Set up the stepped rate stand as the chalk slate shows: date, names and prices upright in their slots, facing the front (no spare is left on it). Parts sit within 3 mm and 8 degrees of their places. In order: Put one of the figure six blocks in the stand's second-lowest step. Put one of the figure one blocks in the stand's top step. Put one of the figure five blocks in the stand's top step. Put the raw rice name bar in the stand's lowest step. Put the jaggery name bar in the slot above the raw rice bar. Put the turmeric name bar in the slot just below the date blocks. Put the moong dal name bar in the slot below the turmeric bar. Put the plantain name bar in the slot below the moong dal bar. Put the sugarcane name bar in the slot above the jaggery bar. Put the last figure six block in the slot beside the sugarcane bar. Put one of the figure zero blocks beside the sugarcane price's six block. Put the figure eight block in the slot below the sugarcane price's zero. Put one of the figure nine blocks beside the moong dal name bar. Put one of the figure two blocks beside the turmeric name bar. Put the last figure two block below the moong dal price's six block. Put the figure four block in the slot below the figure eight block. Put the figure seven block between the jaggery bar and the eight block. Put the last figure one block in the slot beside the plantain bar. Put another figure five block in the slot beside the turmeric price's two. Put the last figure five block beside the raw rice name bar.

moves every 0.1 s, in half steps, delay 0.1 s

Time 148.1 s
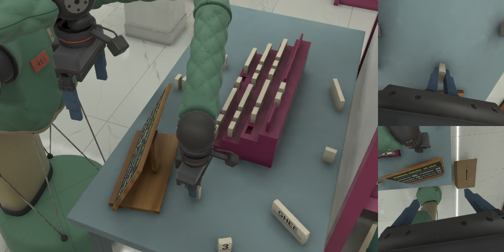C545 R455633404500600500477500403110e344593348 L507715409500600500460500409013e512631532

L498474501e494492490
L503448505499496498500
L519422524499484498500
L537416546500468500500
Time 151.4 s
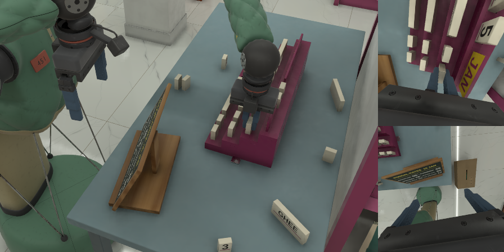C545 R456633404500600500477500403110e344593348 L543697448500600500593501463013e511607566

L499500503
hold
hold
L499496503500500500514
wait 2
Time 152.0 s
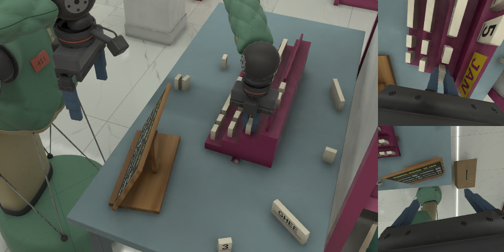C545 R455633404500600500477500403110e344593348 L543697448500600500593501463013e511608566

hold
hold
hold
L497484502
L497460502
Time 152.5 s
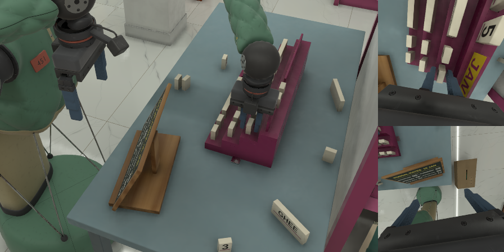C545 R456633404500600500477500403110e343593348 L543697448499600501593501463027e511607566

L489442516499510498500
L470440543499526498500
L456458563500550500519
L455480566500574500500
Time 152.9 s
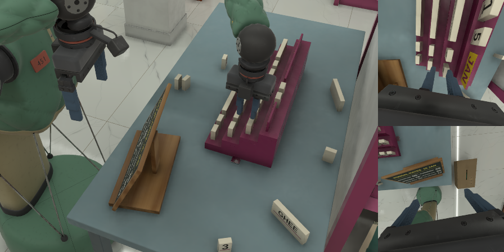C545 R455633404500600500477500403110e344593348 L538686455501600500585500447032e509602576

L461502556501588502500
L466510548501592502500e515534545
L471508541500594500500
L469506542500596500500
